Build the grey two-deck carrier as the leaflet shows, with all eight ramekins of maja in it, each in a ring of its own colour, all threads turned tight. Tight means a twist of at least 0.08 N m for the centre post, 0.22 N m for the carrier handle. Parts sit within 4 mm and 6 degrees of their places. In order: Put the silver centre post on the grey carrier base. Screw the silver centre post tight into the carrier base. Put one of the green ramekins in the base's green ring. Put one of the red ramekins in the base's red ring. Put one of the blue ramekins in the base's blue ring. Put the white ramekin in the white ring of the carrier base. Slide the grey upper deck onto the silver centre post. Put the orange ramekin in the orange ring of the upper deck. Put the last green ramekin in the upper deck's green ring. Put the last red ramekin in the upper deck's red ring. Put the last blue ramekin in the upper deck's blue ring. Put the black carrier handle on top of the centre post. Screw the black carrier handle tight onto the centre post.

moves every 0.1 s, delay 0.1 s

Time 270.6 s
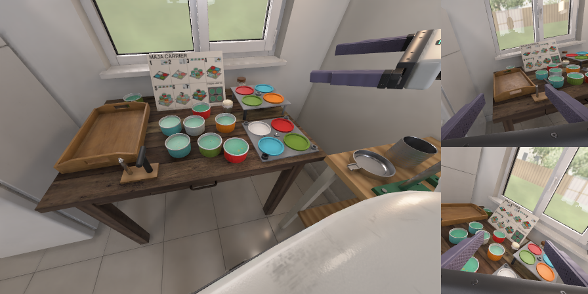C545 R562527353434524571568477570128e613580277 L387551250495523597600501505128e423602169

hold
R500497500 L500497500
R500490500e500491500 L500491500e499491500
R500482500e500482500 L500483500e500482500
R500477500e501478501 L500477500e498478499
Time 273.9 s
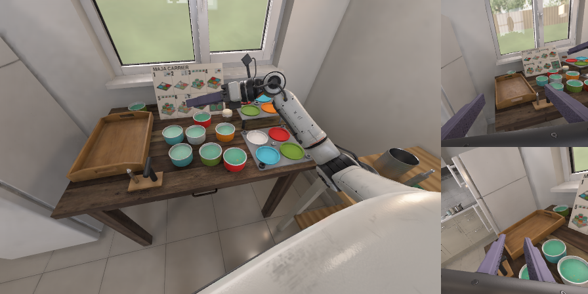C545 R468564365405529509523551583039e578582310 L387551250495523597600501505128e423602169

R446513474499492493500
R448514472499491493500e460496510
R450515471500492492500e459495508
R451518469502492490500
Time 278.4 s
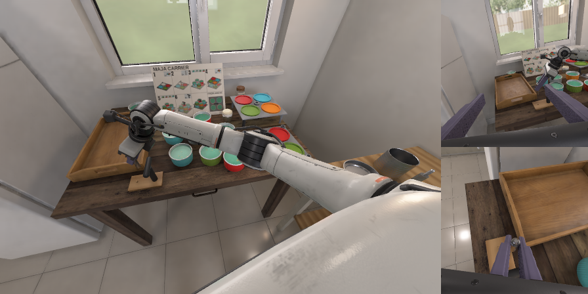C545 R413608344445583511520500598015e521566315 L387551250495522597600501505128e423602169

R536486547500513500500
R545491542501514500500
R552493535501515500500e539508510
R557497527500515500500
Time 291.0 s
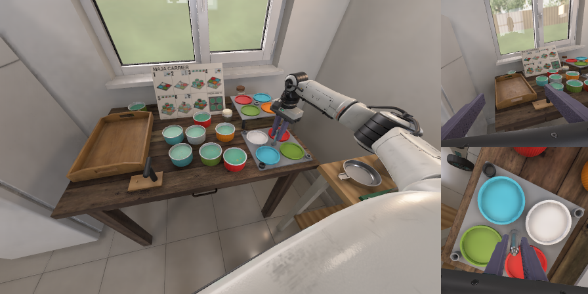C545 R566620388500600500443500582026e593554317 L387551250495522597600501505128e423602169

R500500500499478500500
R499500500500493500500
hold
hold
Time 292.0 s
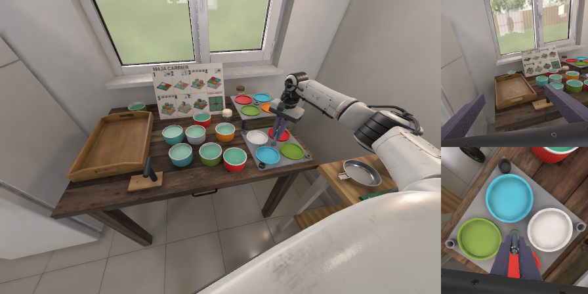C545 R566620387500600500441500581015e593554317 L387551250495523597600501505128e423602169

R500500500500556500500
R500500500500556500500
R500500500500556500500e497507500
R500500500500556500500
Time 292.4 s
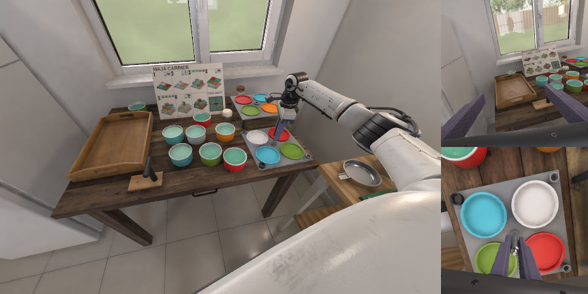C545 R566620388500600500523500597015e593555317 L387551250495523597600501505128e423602169

R500500499500556500500
R500500499500556500500
R500500499499556500500
R499500499499556500500
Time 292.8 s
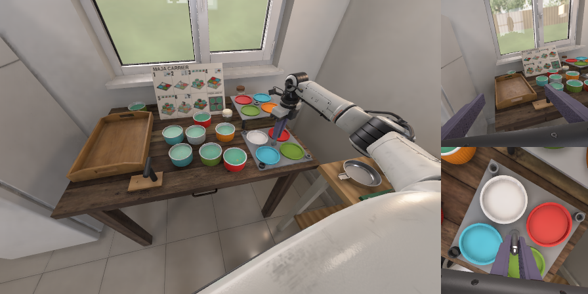C545 R566621388500600500589500545015e592558317 L387551250495523597600501505128e423602169

R499500499500556500500
R499500499499556500500
R499500499499556500500
R499500499500556500500
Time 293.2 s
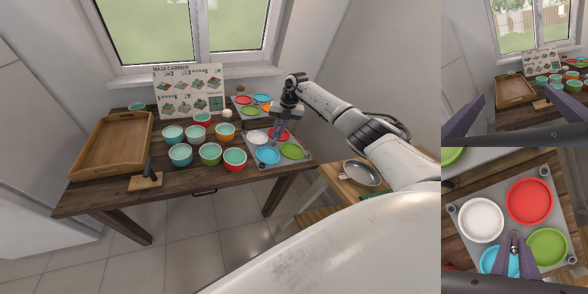C545 R566621388500600500592500461015e591559317 L387551250495523597600501505128e423602169

R499500499500555500500
R499500499499555500500
R499500499499556500500
R499500499500556500500e495508500
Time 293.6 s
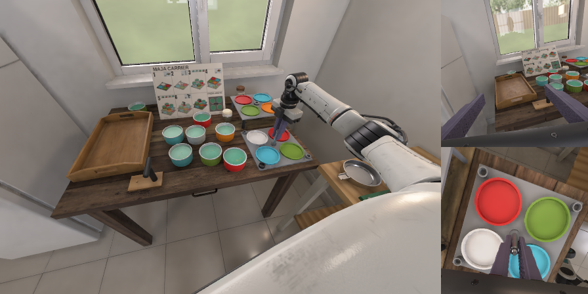C545 R566621388500600500531500405015e590561317 L387551250495523597600501505128e423602169

R499500499500556500500
R499500500500556500500
R499500500500554500500
R499500500500544500500
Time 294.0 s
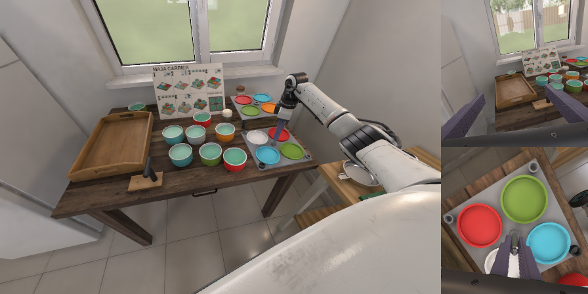C545 R566621388500600500448500414015e588564316 L387551250495523597600501505128e423602169

R499500500500532500511
R499500500500517500500
R499500500500505500500
hold
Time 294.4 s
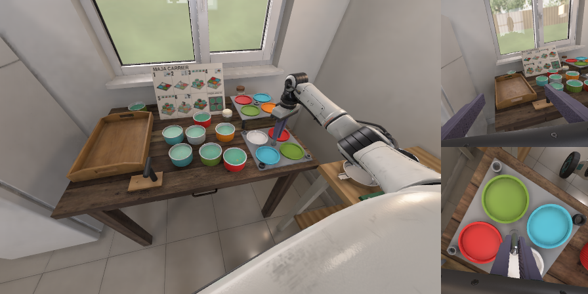C545 R566621387500600500419500442017e587565316 L387551250495523597600501505128e423602169

hold
hold
R500500500500496500500
R500500500500477500500
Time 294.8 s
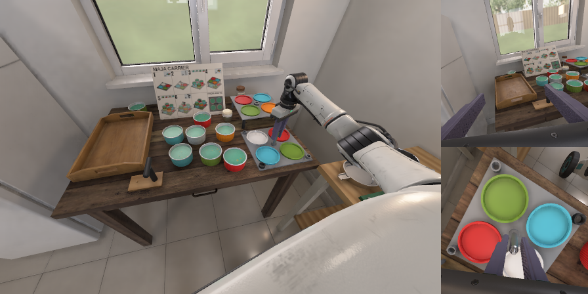C545 R566621387500600500419500441026e587565316 L387551250495523597600501505128e423602169

R500500500500456500500
R501500500500446500500
R501499500500445500500
R500499500500445500500
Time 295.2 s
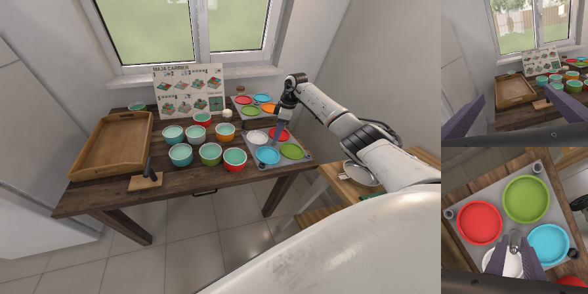C545 R566621387500600500473500404026e589563316 L387551250495522597600501505128e423602169

R499500500500445500500
R500500500500445500500
R501500500500445500500
R500500500500445501500
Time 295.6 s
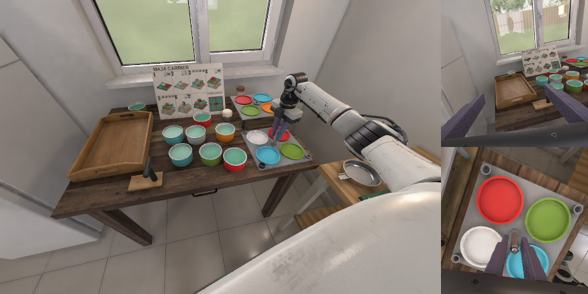C545 R566621387500600500555500416026e590560317 L387551250495522597600501505128e423602169

R500500500500445501500
R500500501500445500500
R500500501500445500500
R500500500500445500500e500500500
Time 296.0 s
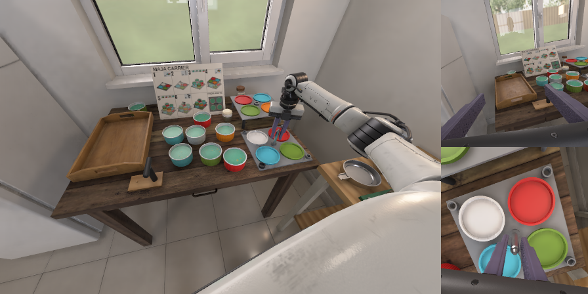C545 R566621388500600500599500486026e591558317 L387551250495522597600501505128e423602169

R500500500500446500500
R500500499500445500500
R501499500500445500500
R500500500500445501500
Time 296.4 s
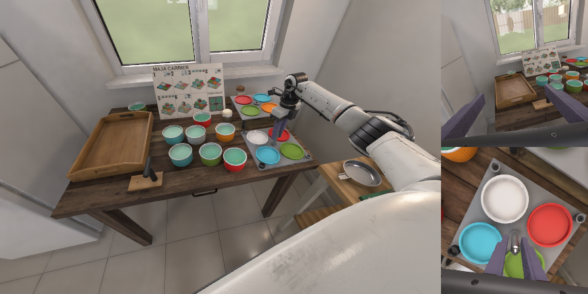C545 R566621387500600500576500565026e592557317 L387551250495523597600501505128e423602169

R499501500500445501500
R500500500500445500500
R500499500500445500500
R500500500500445500500
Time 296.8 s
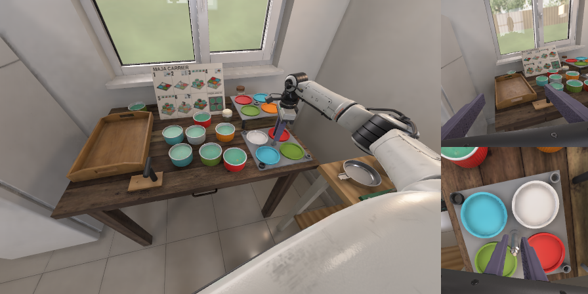C545 R566621387500600500501500600026e592556317 L387551250495523597600501505128e423602169

R500500500500447500500
R500500500500452500500
R500500500500461500474
R500500500500478500500
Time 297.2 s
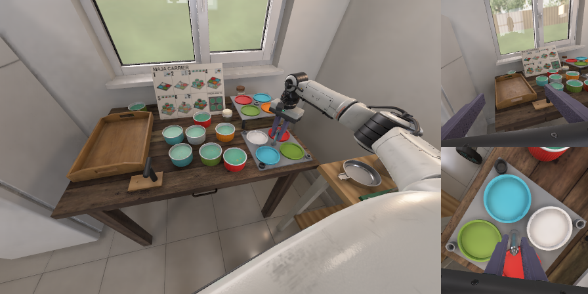C545 R566621388500600500431500573026e593554317 L387551250495522597600501505128e423602169

R500500500500493500500
hold
hold
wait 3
R500500500500524500500
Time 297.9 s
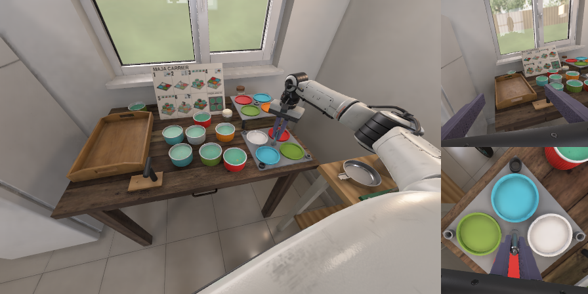C545 R566621387500600500423500563015e593554317 L387551250495523597600501505128e423602169

R500500500500548500500
R500500500500555500500
R500500500500555500500
R500500500500556500500
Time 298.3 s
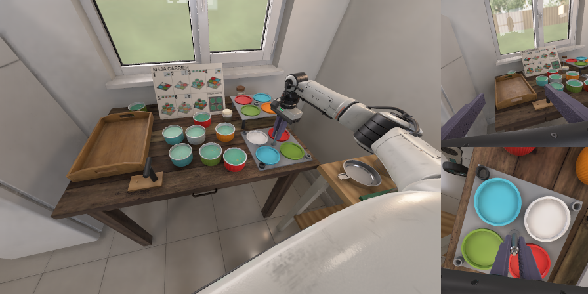C545 R566621388500600500470500595015e593555317 L387551250495523597600501505128e423602169

R500500500500556500500
R500500499500556500500
R500500499500556500500e498507499
R500500499500556500500
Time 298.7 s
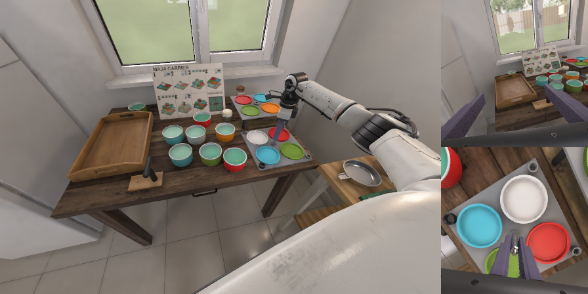C545 R566621388500600500553500585015e592556317 L387551250495523597600501505128e423602169

R500500499500556500500
R500500499500556500500
R499500499500556500500
R499500499500556500500
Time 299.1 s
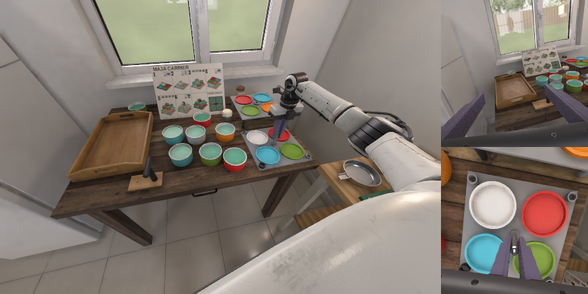C545 R566621388500600500599500515015e591558317 L387551250495523597600501505128e423602169

R499500499500556500500
R499500499500555500500
R499500499500555500500
R499500499500556500500
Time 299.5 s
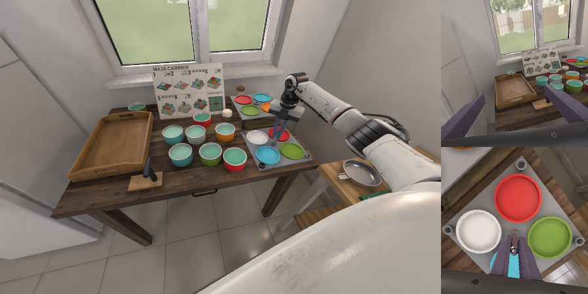C545 R566621388500600500575500434015e591560317 L387551250495523597600501505128e423602169

R499500499500556500500
R498500499500556500500
R498500500500556500500e494508500
R498500500500556500500
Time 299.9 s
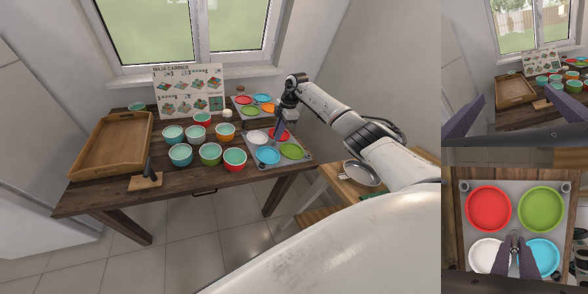C545 R566621388500600500499500400015e590562316 L387551250495523597600501505128e423602169

R499500500500554500500
R499500500500544500500
R499500500500531500511
R499500500500516500500
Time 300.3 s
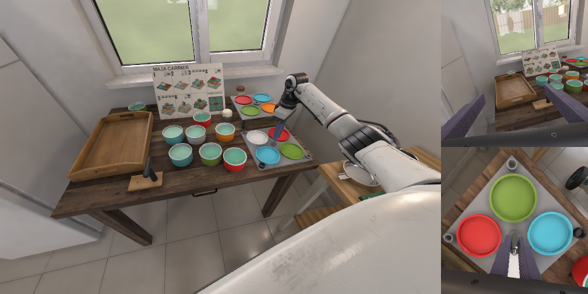C545 R566621387500600500428500430015e588564316 L387551250495523597600501505128e423602169

R499500500500505500500
hold
R500500500500496500500
R500500500500476500500
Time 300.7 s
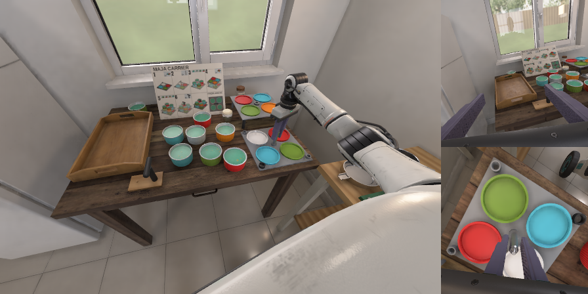C545 R566621387500600500419500442026e588565316 L387551250495523597600501505128e423602169

R500500500500455500500
R501500500500447500500
R500500500500446500500
R500500500500445500500
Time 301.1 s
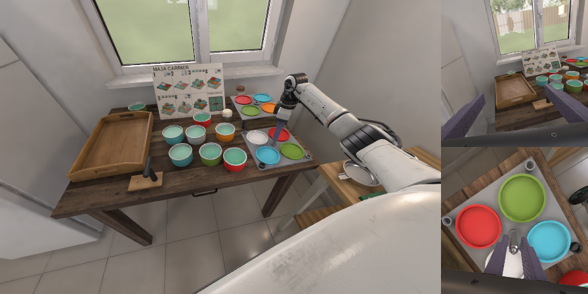C545 R566621387500600500463500407026e589563316 L387551250495523597600501505128e423602169

R500500500500445500500
R500500501500445500500
R500500501500445500500
R500500500500445500500
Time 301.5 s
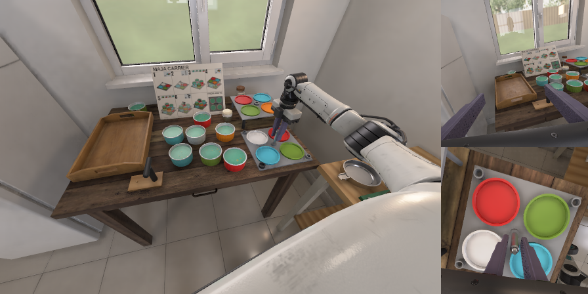C545 R566621388500600500545500411026e590560317 L387551250495522597600501505128e423602169

R500499500500445501500
R500500500500445501500
R500500500500445500500
R500500500500445500500
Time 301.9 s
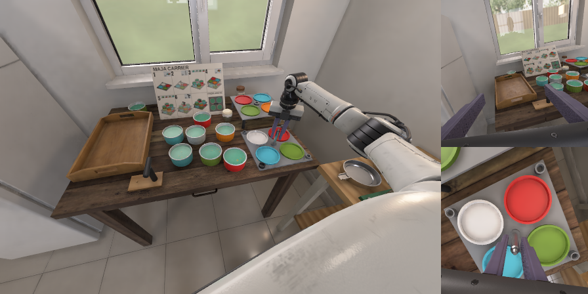C545 R566621388500600500597500475026e591558317 L387551250495522597600501505128e423602169

R500500500500445500500e500500500
R500500500500445500500
R500500500500445500500
R501500500500445501500
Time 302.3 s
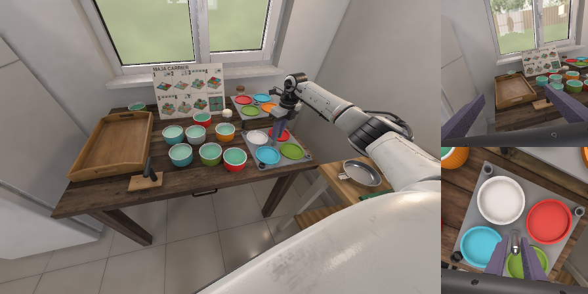C545 R565621387500600500582500557026e591557317 L387551250495522597600501505128e423602169

R500500500500445501500
R500500500500446500500
R500500500500445500500
R500500500500445500500
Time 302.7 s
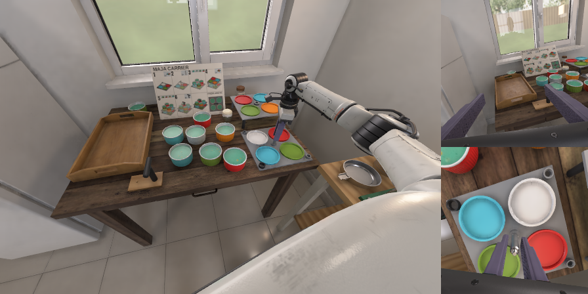C545 R566621388500600500512500599026e592556317 L387551250495523597600501505128e423602169

R500500500500447500500
R500500500500452500500
R500500500500461500474
R500500500499477500500
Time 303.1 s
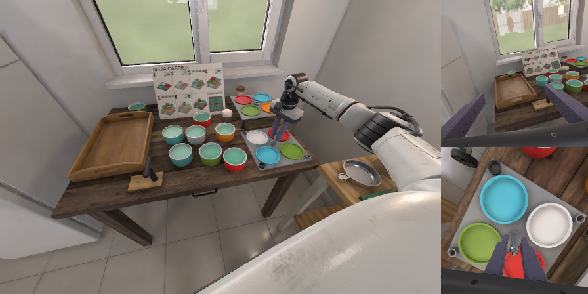C545 R566621388500600500437500578026e593554317 L387551250495523597600501505128e423602169

hold
hold
hold
hold
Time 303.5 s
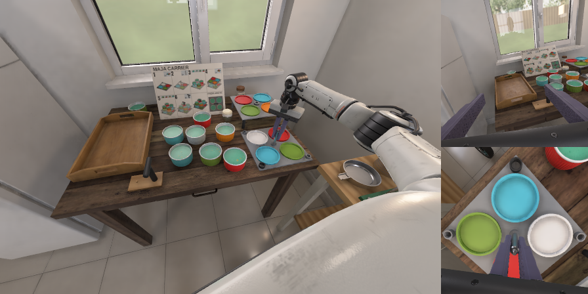C545 R566621388500600500423500563015e593554318 L387551250495522597600501505128e423602169

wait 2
R499500500500524500500
R499500500500548500500
R500500500500555499500
R500500500500555499500
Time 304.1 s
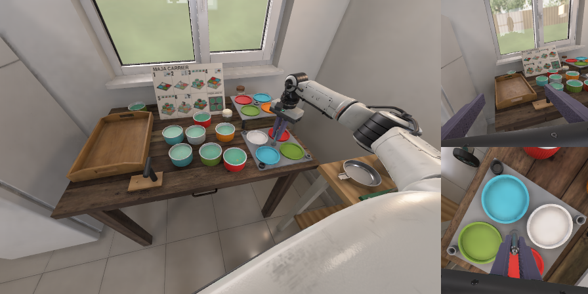C545 R566621388499600500450500587015e593554317 L387551250495523597600501505128e423602169

R500500500500556499500
R500500500500556499500
R500500500500556499500
R500500500500556499500e497507499
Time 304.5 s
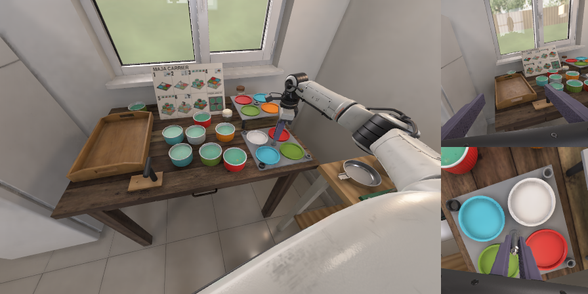C545 R566621388499600500533500594015e592556317 L387551250495523597600501505128e423602169

R500500499499556500500
R499500499499556500500
R499500499499556500500
R499500499499556500500
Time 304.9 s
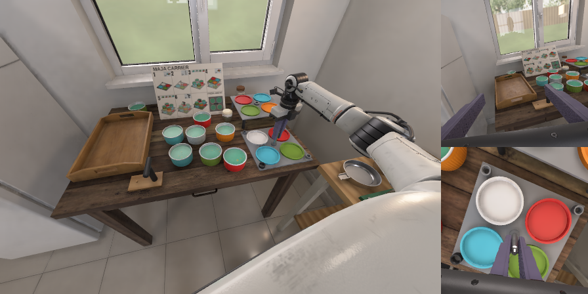C545 R566621388500600500593500536015e592558317 L387551250495523597600501505128e423602169

R499500499499556500500
R499500499499556500500
R499500499499556500500
R499500499499556500500
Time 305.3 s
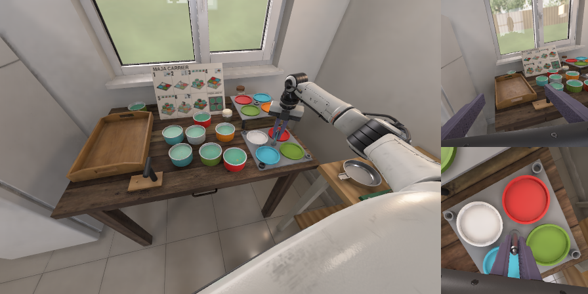C545 R566621388500600500588500452015e591559317 L387551250495523597600501505128e423602169

R499500499500556500500
R499500499500556500500
R499500500500556500500
R499500500500556500500e494508500
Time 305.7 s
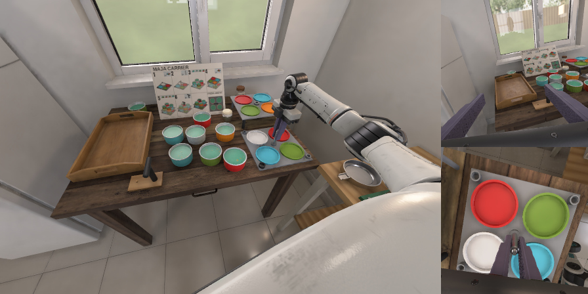C545 R566621388500600500520500402015e590561316 L387551250495523597600501505128e423602169

R499500500500556500500
R499500500500554500500
R499500500500544500500
R499500500500531500511
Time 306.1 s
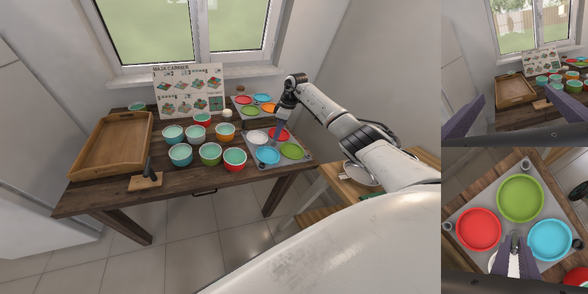C545 R566621388500600500439500420015e588564316 L387551250495523597600501505128e423602169

R499500500500517500500
hold
hold
R501500500500496500500
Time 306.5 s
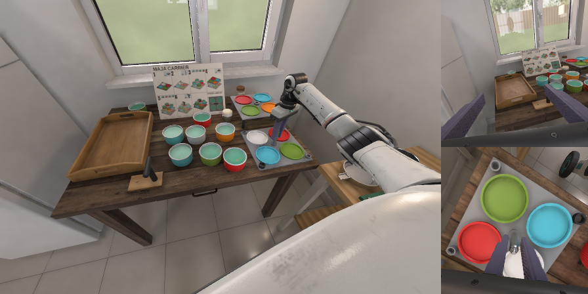C545 R566621388500600500418500442026e587565317 L387551250495523597600501505128e423602169

R500500500500476500500
R500500500500456500500
R500500500500447500500
R500500500500445501500
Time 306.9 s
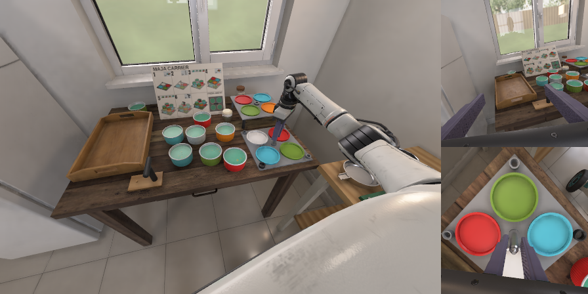C545 R566621387500600500444500417026e588563317 L387551250495523597600501505128e423602169

R501500500500446501500
R501500500500446500500
R500500500500445500500
R500500500500446500500
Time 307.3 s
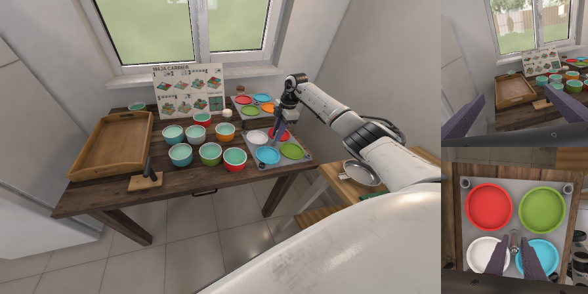C545 R566621387500600500524500403026e590561317 L387551250495522597600501505128e423602169

R500500500500446500500
R500499500500445501500
R500500500500445501500
R500500500500446500500
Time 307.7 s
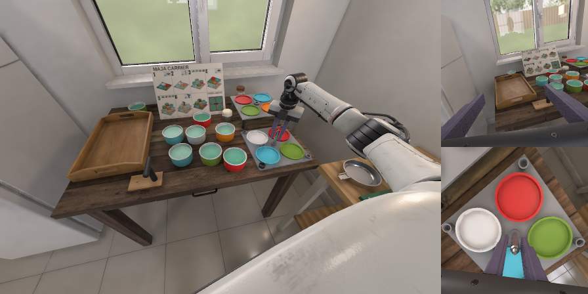C545 R566621387500600499589500454026e591559317 L387551250495522597600501505128e423602169

R500500500500446500500
R500500500500446501500
R500500500500446501500
R500500501500445500500
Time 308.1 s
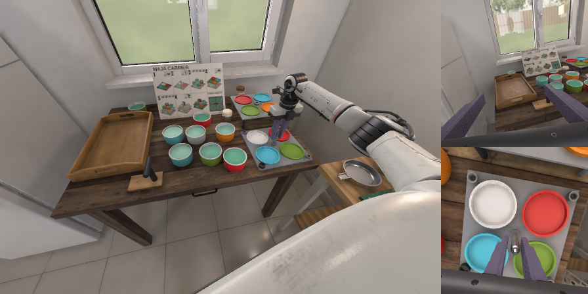C545 R566621387500600499594500535026e592557317 L387551250495522597600501505128e423602169

R499500500500445500500
R500500500500446501500
R501500500500446500500
R500500500500445500500
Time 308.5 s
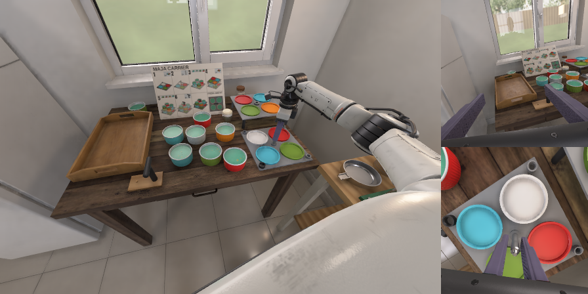C545 R566621387500600500536500593026e592555317 L387551250495522597600501505128e423602169

R499499500500445500500
R500499500500446500500
R500500500500446500500e499501501
R500501500499446500500
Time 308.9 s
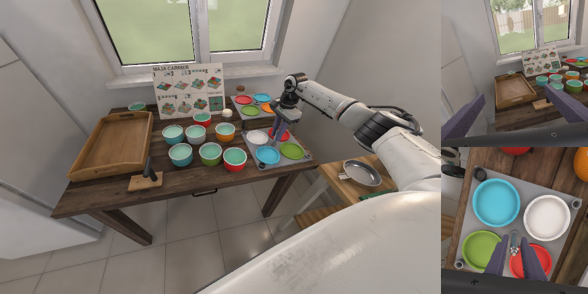C545 R566621388500600500454500589026e593554317 L387551250495522597600501505128e423602169

R500501500499445500500
R500500500500446501500
R501499500500453501500
R501500500500461500474
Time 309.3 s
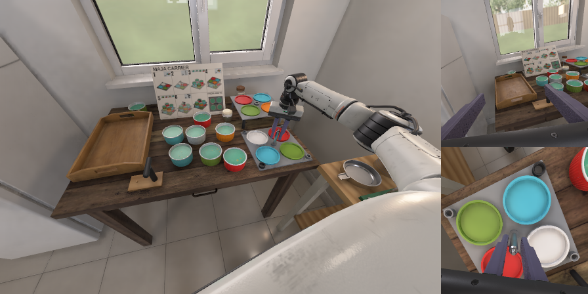C545 R566621387500600500403500525026e593554317 L387551250495523597600501505128e423602169

R500500500500477500500
R499500500
hold
hold
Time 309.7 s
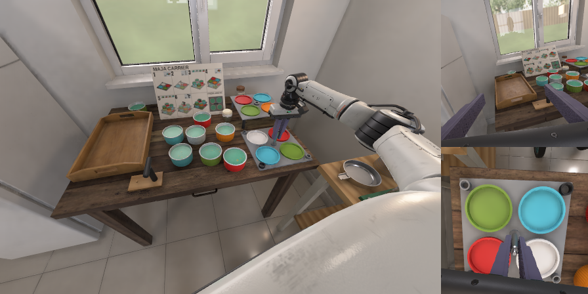C545 R566621388500600500401500488015e593553318 L387551250495523597600501505128e423602169

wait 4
R498500500
hold
hold
R499500500500524500500
R499500500500548500500
R498500500500555500500
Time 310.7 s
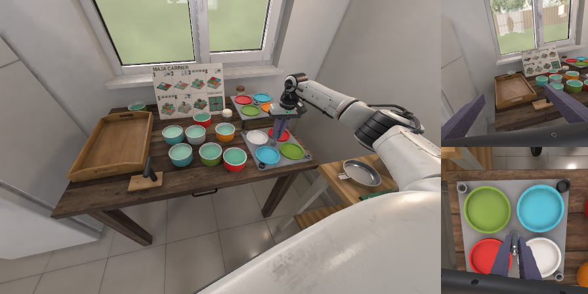C545 R566621388500600500400500504015e593553318 L387551250495523597600501505128e423602169

R498500500500556500500
R499500500500556500500
R499500500500556499500
R499500500500556499500
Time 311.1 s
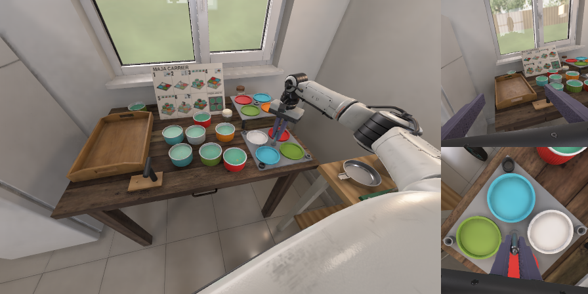C545 R566621388499600500437500578015e593554317 L387551250495523597600501505128e423602169

R499500500500556500500
R499500500500556500500
R499500500500556499500
R499500500500557499500
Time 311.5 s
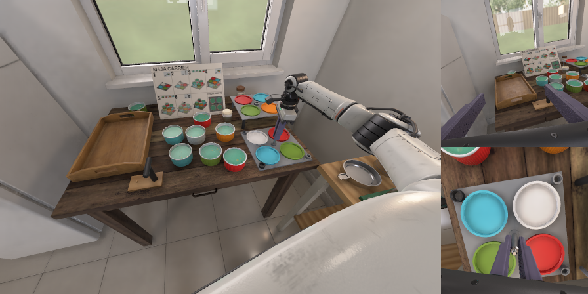C545 R566621388500600500518500598015e593555317 L387551250495523597600501505128e423602169

R499500499500557500500e497508500
R499500499500556500500
R498500499499556500500
R498500499499556500500
